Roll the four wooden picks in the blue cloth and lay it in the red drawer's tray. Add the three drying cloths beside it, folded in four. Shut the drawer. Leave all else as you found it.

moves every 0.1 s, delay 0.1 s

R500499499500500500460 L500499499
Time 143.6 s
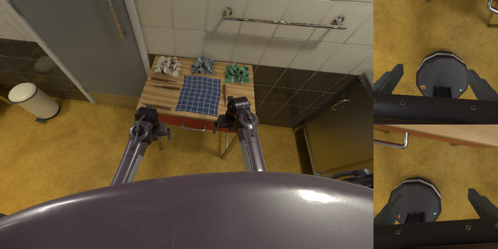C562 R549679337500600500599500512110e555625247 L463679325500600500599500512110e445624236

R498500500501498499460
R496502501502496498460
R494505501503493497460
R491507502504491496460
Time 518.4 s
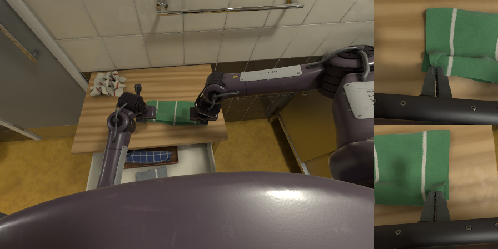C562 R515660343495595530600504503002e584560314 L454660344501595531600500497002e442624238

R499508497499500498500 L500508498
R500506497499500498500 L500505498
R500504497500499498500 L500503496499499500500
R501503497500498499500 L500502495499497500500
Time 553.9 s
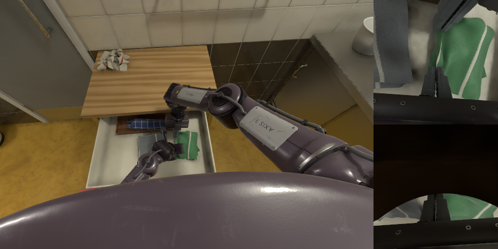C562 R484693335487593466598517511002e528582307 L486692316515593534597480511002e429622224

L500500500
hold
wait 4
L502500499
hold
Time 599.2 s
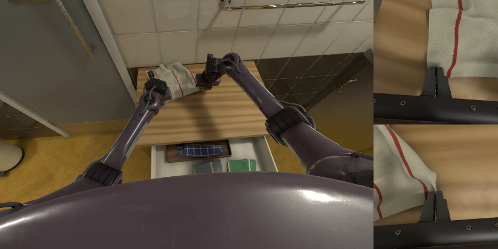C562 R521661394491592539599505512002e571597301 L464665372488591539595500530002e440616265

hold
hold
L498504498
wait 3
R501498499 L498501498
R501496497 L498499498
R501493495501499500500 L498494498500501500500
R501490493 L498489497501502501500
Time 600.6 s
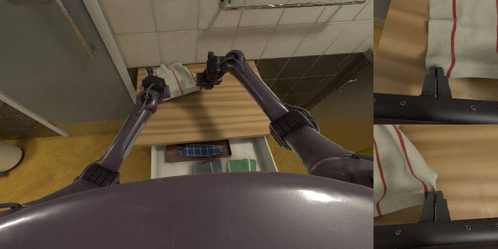C562 R521654389490591541599504514002e574599298 L464657371489591541597500526002e438617263

R499481488502499500500 L499478496502502501500
R499479486503499500500 L499476495503502501500
R499476485504499500500 L498473494504503501500
R498472484505498500500 L497471493505503501500
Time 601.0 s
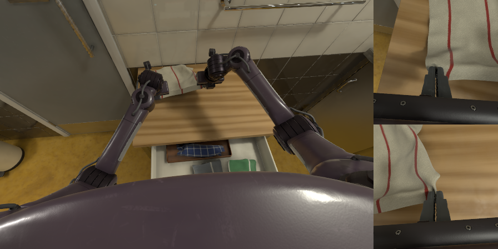C562 R521645383490589545599503516002e577601295 L463646369489589545597500522002e435617262

R498469483505498500500 L497468492505503501500
R498468482505499500500 L497466491505503501500
R497466482505499500500e504496502 L497465490505503500500
R496464482506498500500e521476514 L497465489505503501500
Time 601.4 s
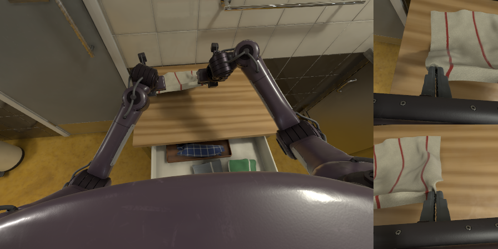C562 R520630376488584552598502518002e580602293 L462631365491584553598500518002e432618259

R497465482506498500500e535456521 L497466488504502501500
R500468481504499500500e535449520 L498467488504502501500
R500470481504499501500e527453514 L498469488505503501500
R499472482504499501500e520459510 L498472488505503501500
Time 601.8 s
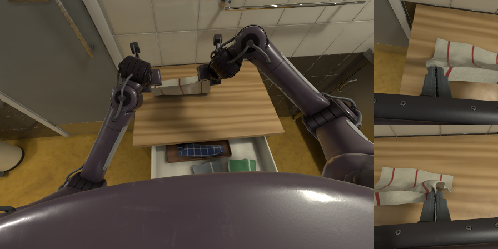C562 R520616368487579560598501520002e594582301 L461617360492580559599500514002e429618258

R498474483504499501500e515462508 L498474488505501500500
R498476484503499500500e513465507 L497476488504500500500
R498477485503499500500e509465506 L498477487504500501500
R499477485504500501500e509465503 L498477487504500501500
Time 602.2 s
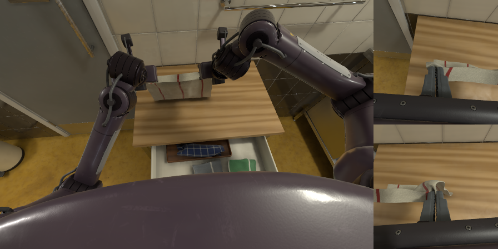C562 R519605362485575564598501522002e600566304 L460606355492576564599500512002e425617258

R499478485504500501500e506468502 L498478487503500500500
R498478485503499500500e505469503 L499478486503500500500
R499479485503499500500e502471500 L500480486504500501500
R499480485504500501500e503472499 L499480486504500501500
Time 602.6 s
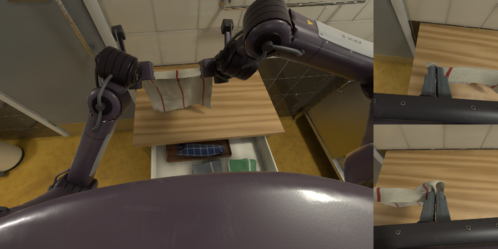C562 R519595355484571568597501522002e602551304 L460596350491572569599501512002e422616259

R498481486504500501500e501473499 L499481485504500500500
R498482486504500501500e500473498 L499483484504500500500
R499484487503499500500e500477497 L499485485503500500500
R499487489503499500500e499481497 L500487487503500500500
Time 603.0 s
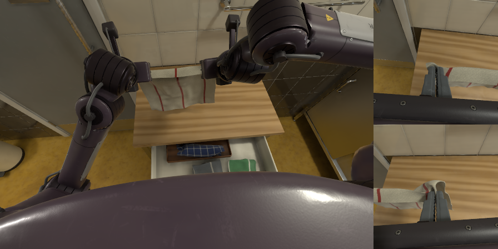C562 R519589350483567572597501522002e603542304 L460590344491569572599500513002e419615258

R499490492e498485498 L500490491503500501500
R499493494502500500500e499490499 L500493493
R499496496e499495500
L500499498
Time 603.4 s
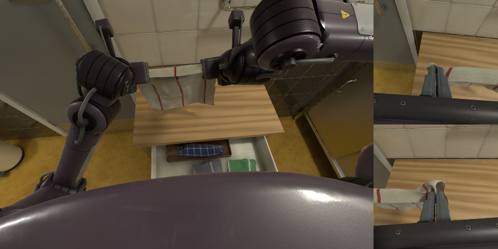C562 R518585348483565574597500523002e602535303 L460586341490566574599501513002e417614259

hold
hold
hold
hold
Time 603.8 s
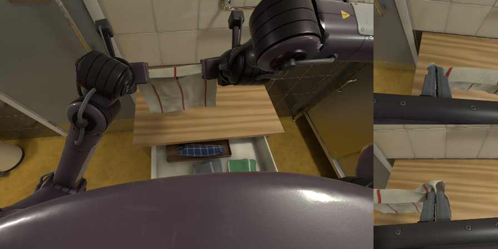C562 R518585347483565574597500523002e602535303 L460586341490566574599501513002e417614259

hold
hold
hold
hold
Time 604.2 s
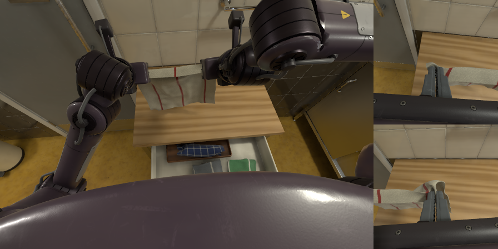C562 R518585347483565574597500523002e602535303 L460586341490566574599501513002e417614259

hold
hold
hold
hold
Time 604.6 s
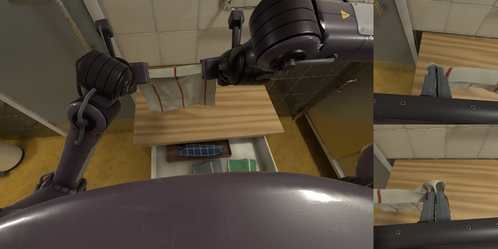C562 R518585347483565574597500523002e602535303 L460586341490566574599501513002e417614259

hold
hold
hold
hold
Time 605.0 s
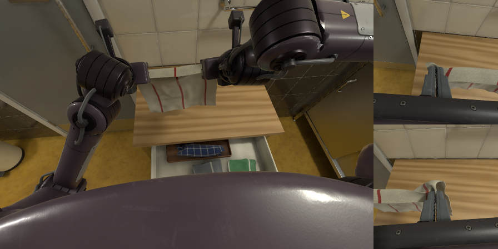C562 R518585347483565574597500523002e602535303 L460586341490566574599501513002e417614259

hold
hold
hold
hold
L500499498
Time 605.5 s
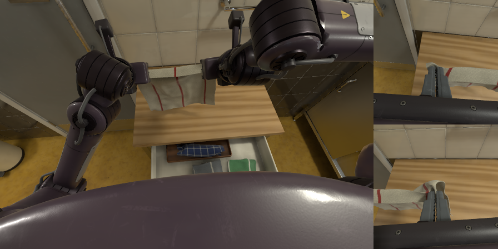C562 R518585347483565574597500523002e602535303 L460586341490566574599501513002e417614259

R500501496 L500501495
R500504493499500500500e502496498 L500504493
R500507490498499500500e501494497 L500506491499500499500
R500509488498499500500e501504500 L501508489498500499500
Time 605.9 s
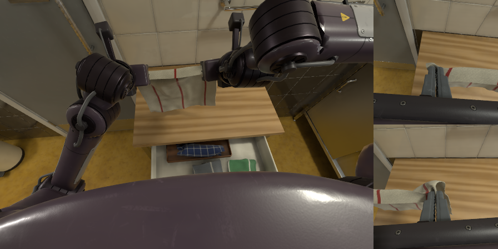C562 R519587346482566573597500523002e602533302 L460587339490566574599501513002e416614256

R501511489497500500500e502511502 L501510488497500500500
R501512490497500500500e502512502 L501512490497500500500
R501513492497499500500 L501513492497501499500
R500513493497499500500 L500512493497501499500
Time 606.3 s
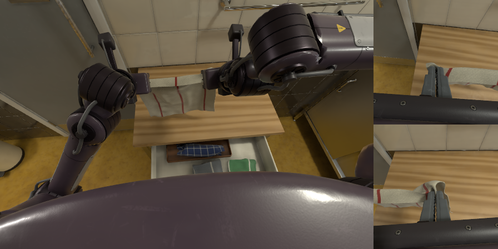C562 R519592342482569570597502524002e603538303 L461592335491570571599500512002e414615252

R500512494497500500500 L500511495
R500512496497500500500e500503500 L500512496498500500500
R499513498497500499500e501501500 L500513498497500500500
R499512500497500499500e500504501 L500512501496500499500
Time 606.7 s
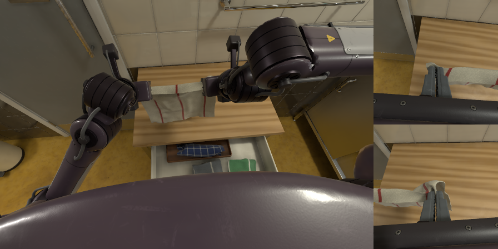C562 R519598340482572567597502524002e603539303 L461598333492572568599500512002e414616249

R499512504497500500500 L499512504496500499500
R499512508496501500500 L499513507497500500500
R499512510496501500500 L499513510497500500500
R498513512496501499500 L498512513496500499500
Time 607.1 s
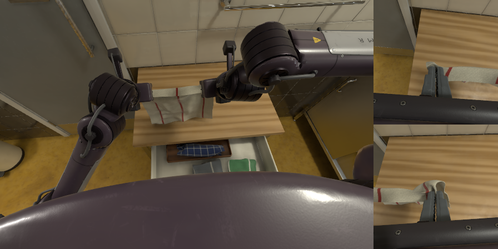C562 R519604343483576563597503523002e603542304 L460604336492576564599500512002e418618248

R498513513497501499500 L498512513497500499500
R498513513497501500500 L499513513497500500500
R498514513496501500500 L498514514496500500500
R498514514496501499500 L498515515496500500500
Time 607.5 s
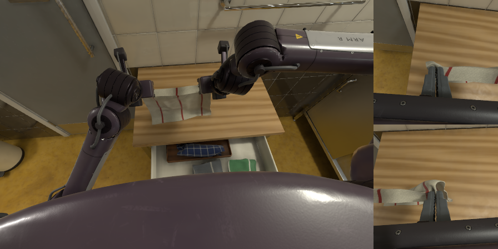C562 R518610349485580559598503521002e601545305 L460610342493580560599500512002e424620249

R498515516496501499500 L498516515496500500500
R498515517496501500500 L498515516496500499500
R498516516496501500500 L498515517496500499500
R498515516496500499500e491503508 L498516517496500500500
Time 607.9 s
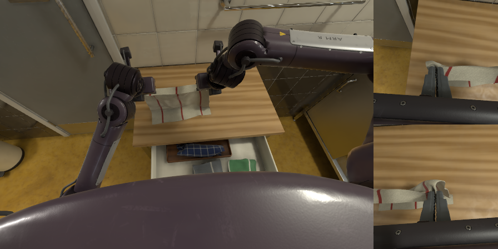C562 R517617357486584553598504519002e598548307 L459617350494584554599499512002e431620252

R498514515496500499500 L498515516497500500500
R497513514496501500500 L498514514497500499500
R498513513497501500500 L498513512497500499500
R498512513497501500500 L498512512497500500500
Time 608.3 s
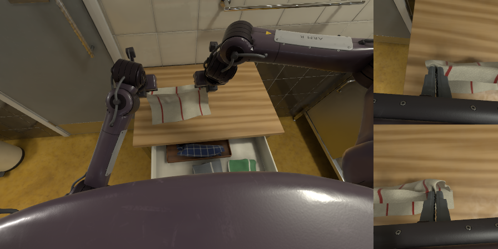C562 R516625364488587548598504518002e594550310 L458625357495587549599499512002e435620255

R498512512497501499500 L498512512497500500500
R498511512498501499500 L498511512498500500500
R498511511498500500500 L498511512498500500500
R499511510497500500500 L498511511497500499500
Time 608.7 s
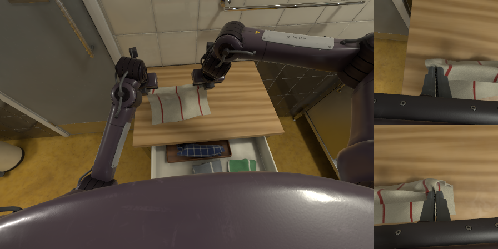C562 R515630370489589544599504516002e590552312 L457630363495589545599500512002e438619259

R499509509497501500500 L499509509
R499507508498501500500 L499507507498500500500
R498505505 L499506505
R499504503499500500500 L499504503499500500500
